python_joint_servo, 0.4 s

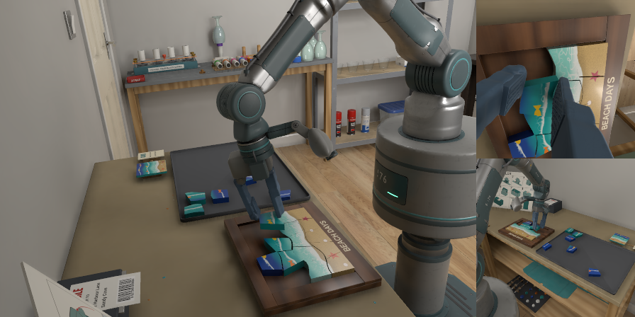R joints -15 45 85 9 61 -56, 587 181 64, -22 8 -97, -89 39 23, 34. Torso joints 90. Base. Camera 856 878 515, -25 -88 -40, -95 30 -8
arm.servo_j([-0.258, 0.781, 1.481, 0.152, 1.072, -0.984])
arm.gripper.move(0.034)
torso.move(0.090)
base.move(0.000, 0.000, 0.000)

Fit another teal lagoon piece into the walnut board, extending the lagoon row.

arm.servo_j([-0.282, 0.812, 1.431, 0.128, 1.098, -1.073])
arm.gripper.move(0.031)
